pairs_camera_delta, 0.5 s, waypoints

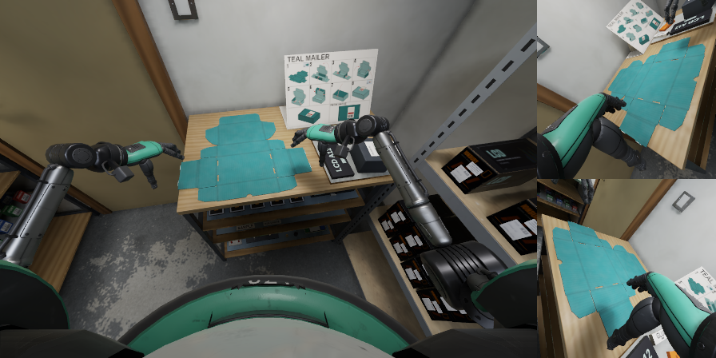R 133 -86 628, -14 48 86, -76 -61 22, 96, tips 15 -12 123, 21 106 124, 4 106 125, -13 107 122, -28 104 102. L -312 -27 573, 7 49 87, -47 79 -40, 96, tips 15 12 123, 21 -106 124, 4 -106 125, -13 -107 122, -28 -104 102. Base. Head 0 53. Camera 1409, 0 -58 -81

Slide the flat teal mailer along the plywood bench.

R: position x=+0 y=+0 z=+0 thumb thumb_x=+0 thumb_y=+0 thumb_z=+0 index index_x=+0 index_y=+0 index_z=+0 middle middle_x=+0 middle_y=+0 middle_z=+0 ring ring_x=+0 ring_y=+0 ring_z=+0 little little_x=+0 little_y=+0 little_z=+0 | L: position x=+3 y=+6 z=+21 rotation rx=+1.5 ry=+3.0 rz=+3.1 | base forward=+0 left=+0 turn_left=+0.0 | head pan=+0.2 tilt=-0.1
